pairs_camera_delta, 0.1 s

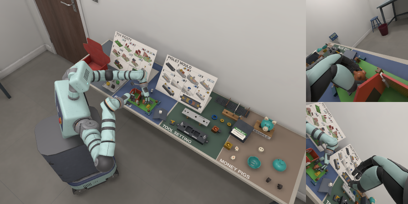R -132 0 1363, 34 38 86, 50 -85 18, 13, tips 12 26 105, 18 52 105, 3 53 105. L -67 -5 1740, -15 75 65, -58 -60 55, 23, tips 13 -21 104, 19 -56 105, 3 -57 105. Base. Camera 1420, 2 -60 -80

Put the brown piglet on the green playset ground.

R: rotation rx=-0.1 ry=+0.0 rz=+0.0 grip=+1 thumb thumb_x=+0 thumb_y=+0 thumb_z=+0 index index_x=+0 index_y=+0 index_z=+0 middle middle_x=+0 middle_y=+1 middle_z=+0 | L: position x=-1 y=+1 z=+0 grip=-15 thumb thumb_x=+1 thumb_y=-5 thumb_z=-1 index index_x=-1 index_y=+4 index_z=-1 middle middle_x=+0 middle_y=+2 middle_z=-1 | base forward=+0 left=+0 turn_left=+0.0
